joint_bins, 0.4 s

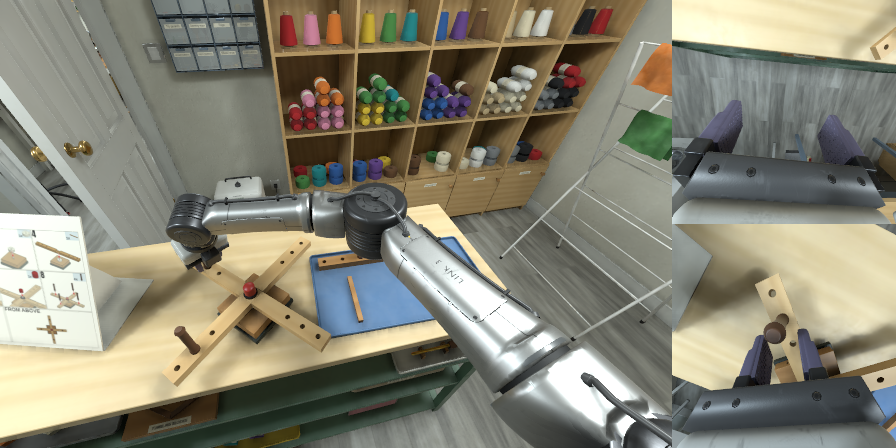R joints 90 23 -95 66 76 -71 -132, 719 -156 984, 37 -1 -93, -3 -100 0, 34. L joints 109 49 -101 92 -78 76 2, 596 271 1105, 21 -19 -96, -64 -77 1, 94. Torso joints 390. Base. Camera 217 -61 1466, 50 -54 -67, -73 -68 0

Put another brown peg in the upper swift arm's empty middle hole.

134 168 128 190 119 116 165 93 129 128 128 128 129 129 128 255 126 128 128 128
